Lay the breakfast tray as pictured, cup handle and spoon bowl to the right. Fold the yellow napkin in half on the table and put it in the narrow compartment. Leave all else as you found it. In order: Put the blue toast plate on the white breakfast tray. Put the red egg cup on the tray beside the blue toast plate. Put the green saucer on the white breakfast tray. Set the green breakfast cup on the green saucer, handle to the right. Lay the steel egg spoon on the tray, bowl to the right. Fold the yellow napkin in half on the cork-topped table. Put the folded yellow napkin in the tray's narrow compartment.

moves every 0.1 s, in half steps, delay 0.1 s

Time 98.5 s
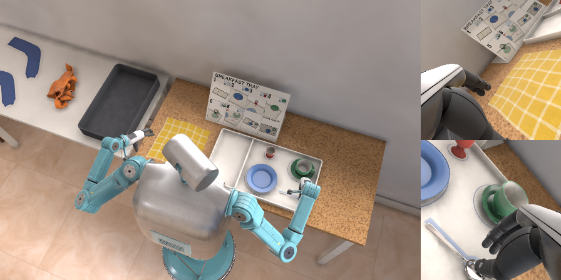C564 R593945395494598480526521594020t515529625i521564626m504564625e560915321 L395929461518597518431526433096t515512623i521394624m504394625e345900372

R446510499504506498500
R429514497507508498500
R426516498507508498500e434528479
R436518498507508498500
R452520498504506498500
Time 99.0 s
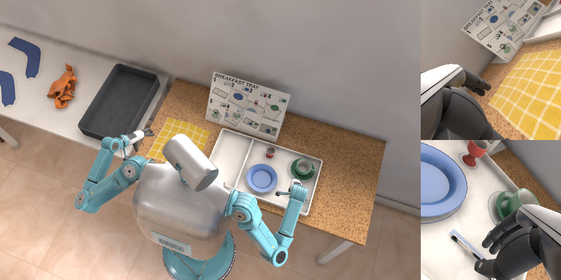C564 R578949395495599485532516593020t515529625i521564626m504564625e546921316 L395929461518597518431526433096t515512623i521394624m504394625e345900372

R473526498503504500500
R490530499
R497526500
R500518500
R500510500
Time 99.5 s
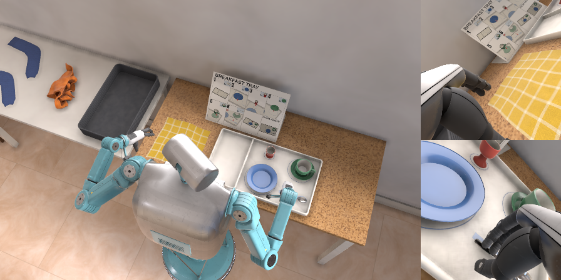C564 R573955395495599487535514593020t515529625i521564626m504564625e540922315 L395929461518597518431526433096t515512623i521394624m504394625e345900372

Rm500501500
hold
Rm500502501
Ri501501499
Rm500503501 L503500500500502500500t500498501i500502501m500503500
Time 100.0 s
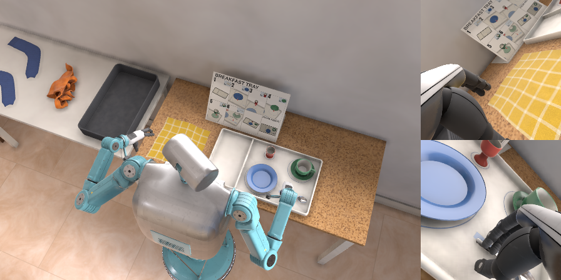C564 R573956395495599488535513593019t515529625i521564626m504563625e540922315 L395929461518597518431526433096t515512623i521394624m504394625e345900372

R500500500 L518504500499516502500t500492501i500508501m500508500
R500496500 L535508498497530503500t500489501i500511501m500512500
R500486500i500500501 L545510496496536505500t500488500i500513500m500512500
R500472500 L548510496496538505500t500488500i500511500m500512500
R494450508500498500500m500499500 L549510494498538506500t500488500i500511500m500512500
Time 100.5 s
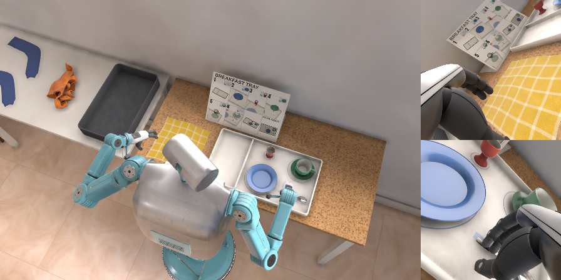C564 R573954395495599487535514593021t515529625i522565625m504566625e541922315 L403931460519597512417522449077t515499624i521408625m504407625e340898383

R485436521500494500500 L548510496498538506500t500495500i500502500m500502500
R463450550501484498500 L549510497498538506500t500490500i500506500m500503500
R444476576503476500500 L549510497499538504500t500497500i500503500m500503500
R434490588503472500500 L548510496499538504500t500494500i500505500m500504500
R432494589503472500500 L548510496499538504500t500501500i500501500m500502500
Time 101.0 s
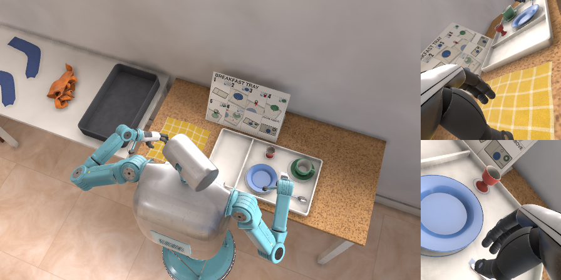C564 R565943405497599488525512596021t515529625i522565626m504565625e550922323 L415933459517599504404517478056t515487624i521417626m504415625e337894400

R432494589504472501500e513520590 L548510496499538504500m500501500
R429496590504472501500e501520592 L548510496499538504500i500499500
R429496590504472501500e495514593 L546510495500538506500
R431496588506472502500e489510590 L548510496502538504500
R431498588506472502500 L551510496502538504500
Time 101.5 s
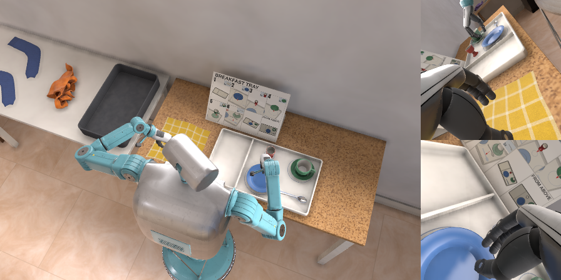C564 R547941429501599490499510599021t515529625i522565626m504565625e553926348 L427936457511599499402511514055t515488624i521418626m504417625e341891423

R429500590506472502500 L552510494500538506500
R431500591506472502500 L546510495502536504500
R431500588506472502500 L541508495502532504500
R431500588506472502500 L524504497502520501500
R431500588506472502500 L508500499
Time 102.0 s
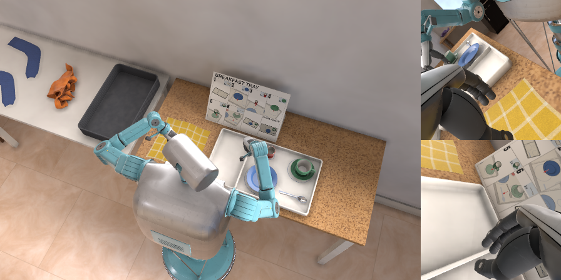C564 R528941453501600494473506596021t515529625i522565626m504565625e548926372 L440939456506600497411507546056t515488624i521418626m504417625e358904435

R428498588506472502500e475474579 L500498500500500500500
R428500588506474502500e494458579 L500500500
R432500587506474502500e505446578
R437500580505476504500e496446573
R447500565505480504500
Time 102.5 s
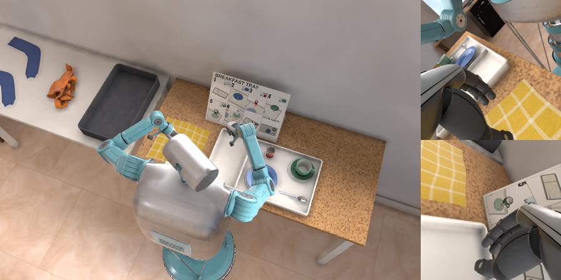C564 R509941477502600498449503586021t515529625i522565626m504565625e544916395 L441939456505600497413506549056t515488624i521418626m504417625e359905436

R463502547503486503500
R479502524
R492500509502498501500
R499500502
R500500500502500501500
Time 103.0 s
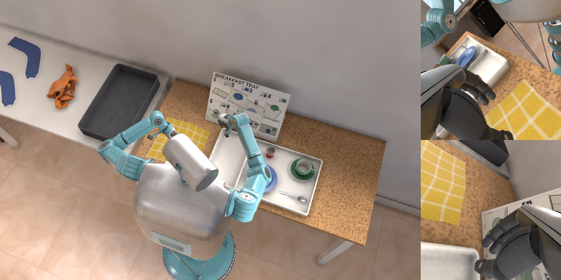C564 R500941487501600499440501580021t515529625i522565626m504565625e539910404 L441939456506600497413506548056t515488624i521418626m504417625e359905436

B500500501
B501498508
B503495521
B505492535
B506489548
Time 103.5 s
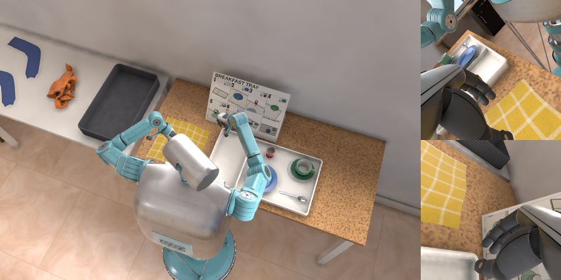C564 R498941489500600500438500578021t515529625i522565626m504565625e539910407 L439939456506600497411506546056t515488624i521418626m504417625e358905434

B507486558
B509485565
B510484569
B509484570
B509484568
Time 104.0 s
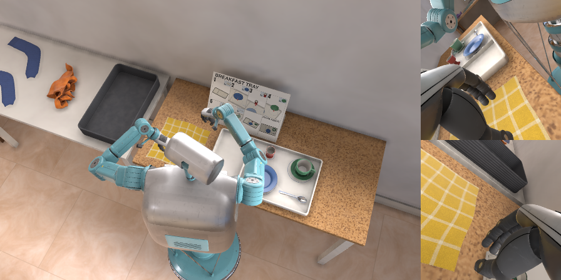C564 R475941497500600500422500562021t515529625i522565626m504565625e534910427 L426939451506600499403506524056t515488624i521418626m504417625e352905411

B508485562
B507487554
B506490543
B504493530
B502497516
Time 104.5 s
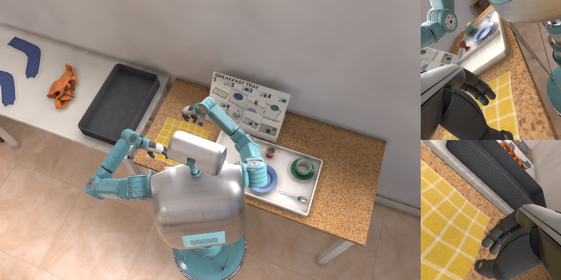C564 R452941500500600500410500543021t515529625i522565626m504565625e526910445 L414939444507600500400507502056t515488624i521418626m504417625e351905389

hold
hold
hold
hold
hold
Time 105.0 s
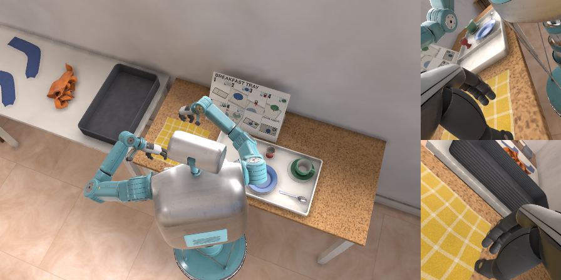C564 R449941500500600500408500540021t515529625i522565626m504565625e524910447 L413939443506600500400506499056t515488624i521418626m504417625e351905386

hold
R502514499t500495500i500505500m500505500 L517504506501514502500
R502528499t500489500i500510500m500511500 L537508514500530504500
R502532499t500485500i500515500m500515500 L545510518500536506500
R500526500t500487500i500513500m500513500 L543510518502536506500
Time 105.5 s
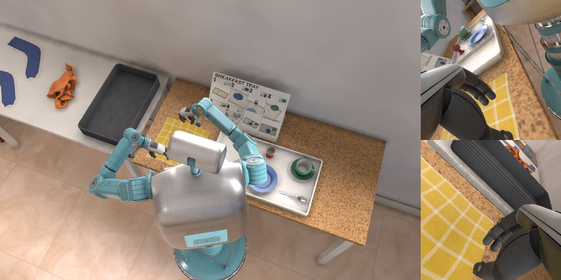C564 R449945500500600500408500540034t515522625i522571626m504572625e524911446 L418940445504600499401504513056t515488624i521418626m504417625e355907392

R499516498 L542512516502536506500
L540514515502534506500
L528526511501522504500
L514534503501510502500
L504524500
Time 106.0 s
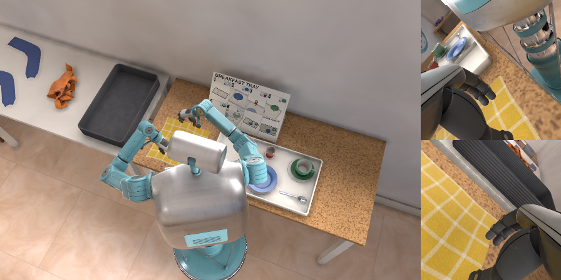C564 R449948500500600500408500540055t515512625i522582626m504582625e524912445 L427946449500600500408500539056t515488624i521418626m504417625e365910406

hold
L500502500
hold
R500504500500498500500 L500504500
R495522504500496500500 L502522499500496500500
R489540506500492500500 L504542499500492500500
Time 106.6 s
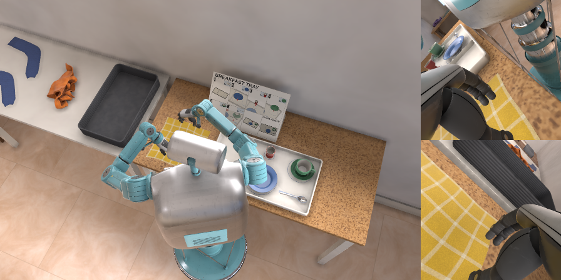C564 R449948500500600500408500540055t515512625i522582626m504582625e524912445 L427948449500600500408500540056t515488624i521418626m504417625e366911406

R489542504500492500500 L502542499500492500500
R492532503 L503532501500494500500
R498526501500498500500 L502526499
R500522500 L502522499
R499514498 L500512500
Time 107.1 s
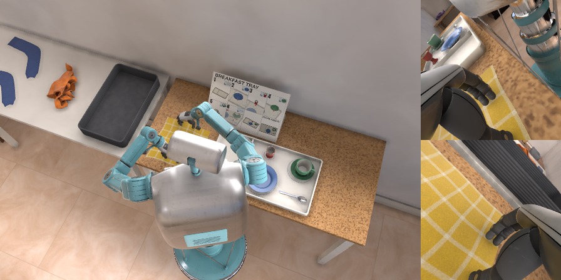C564 R447957501500600500406500535055t515512625i522582626m504582625e521912444 L428957449500600500406500535056t515488624i521418626m504417625e368914403

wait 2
Ri500501500
Rt500504500i500497500m500497500 Lt500497500i500503500m500503500
Rt500506500i500495500m500495500 Lt500495500i500505500m500505500
hold
Ri500495500m500495500 L498504501t500495500i500505500m500505500
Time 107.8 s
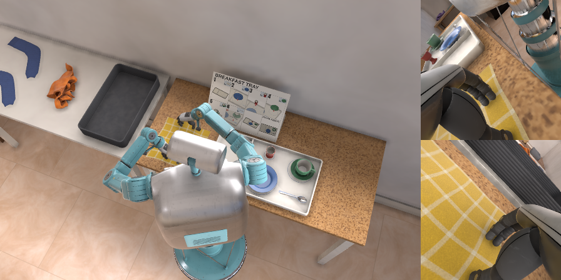C564 R447958501500600500406500535052t514513625i521580626m504580625e521912444 L428958449500600500406500535053t515487624i521419626m504419625e368915402

Rt501505500i500494500m500495500 Li500505500m500505500
Ri500494500m500495500 Lt500496500m500505500
Rt501505500i500493500m500495500 Lt500496500i500502500m500505500
Rt500505500i500493500m500495500 Lt500495500i500501500m500505500
Rt500506499i500492499m500495500 Lm500505500
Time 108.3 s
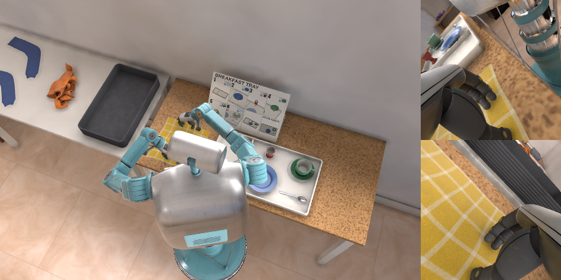C564 R447958501500600500406500535041t515517625i521575626m504572625e521912444 L428958449500600500406500535045t515484625i521420626m504427625e368915402

R503504501t500506499i500491499m500495500 Lt500495500i500500499m500505500
Rt500505500i500492499m500495500 Lt500494500m500505500
Rt500504500i500493500m500495500 Lm500505500
Rt500504500i500494500m500495500 Lt500498499m500505500
Rt500505500i500493500m500495500 Lm500505500
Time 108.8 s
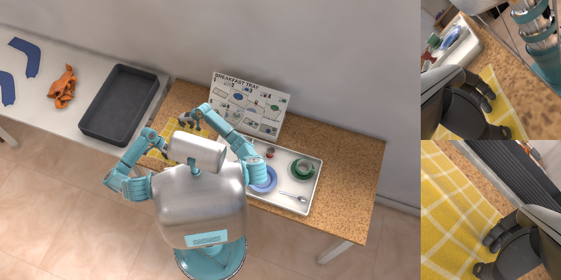C564 R447958501500600500406500535027t515524624i522567626m504565625e521912444 L428958449499600500406499535039t516481625i521420625m504435625e368914402

Rt500504500i499492499m500495500 Li500500501m500505500
Rt500505500i499497499m500495500 Lm500505500
Rt500505500m500495500 Lm499500500
Rt500505500m500495500 Lt500493500i500505500m500502499
Rt500505500m500495500 Lt500486498i500509499m500504498
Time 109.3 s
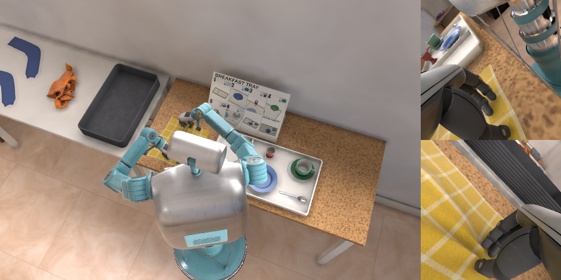C564 R447958501500600500406500535015t515530625i521563626m504557626e521912444 L428958449500600500406500535035t516480624i521420626m504439625e368915402

Rt500506500m500494500 Lt501482496i499513498m500506498
Rt500506500m500494500 Lt501485496i499514498m500506498
Rt500506500m500494500 Lt501490497i500511498m500506499
Rt500505500 Lt500494499i500508499m500505499
Rt500506500m500499499 Lt498509504i501500501m500500502
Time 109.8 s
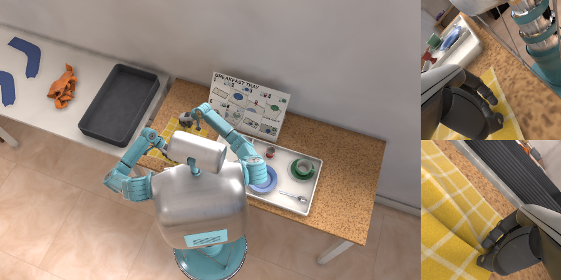C564 R447958501500600500406500535004t515538625i521563626m504549626e521912444 L428959449500600500406500535004t517459620i521433624m504447623e368915402

Rt500507500 Lt498509505i500499502m500501503
Rt500507499 Lt499506503i500500501m500501502
R500500500500500500500i500499500m500498499 L500500500t500498501i500502501m500504501
R498500501t500506497i500496499m500496498 Lt500496500i500503500m500505500
Li500503500
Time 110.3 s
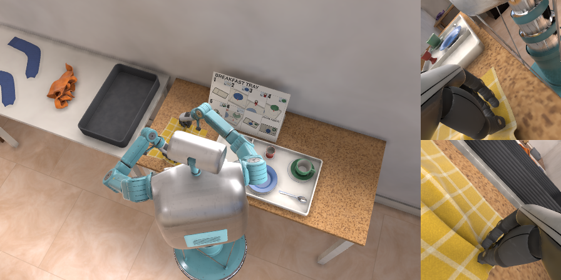C564 R447958501500600500406500535000t516542626i521563626m504551626e521912444 L428958449500600500406500535009t515466624i521435625m504449625e368915402

Lt500496500i500504500
Lt500496500i500504500
Rt499507498i500496499m501496499 Li500504500
Rt500513495i500492497m501495497 Lt500496500i500505500
Rt501515493i500490496m501494497 L498504501t500496500i500505500
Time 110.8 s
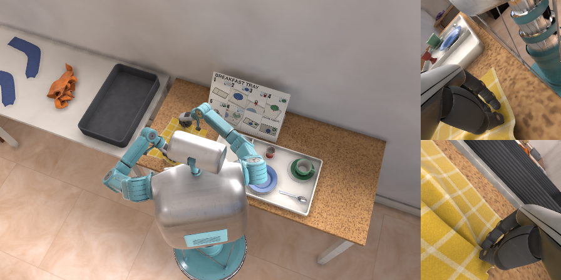C564 R447958501500600500406500535000t516546623i521560625m504548625e521912444 L428958449500600500406500535000t515460624i521440625m504452626e368915402

R503504501 Lt500495500i500505500
R503506501t501513494 L496508501t500495500
R503508501 Lt499495499i500501499
R502508499 L496510501t500494498i500506498m500503499
Lt501488495i499511496m501506497
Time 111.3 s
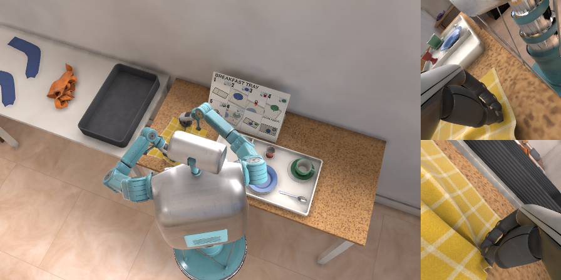C564 R447958501499600501406499535000t516551621i522558624m505545624e521912444 L428958449500600500406500535000t516456625i521442626m504452626e368915402

R499508498 Lt501482492i499515495m501508496
Ri499491497 L494510502m501507496
R497508499 L494512502
Lm500505497
R499506498
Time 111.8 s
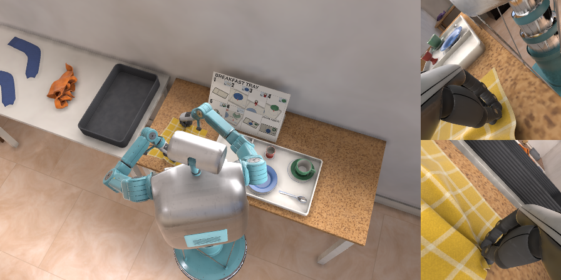C564 R447959501499600501406499535000t516551622i522558624m505545624e521912444 L429958449501600500406501535000t516452623i522444626m505455625e368915403

hold
hold
Lt501486494
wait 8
L494510500
R499504498
hold
R497502499 L494508500
hold
R499500498 L494506500
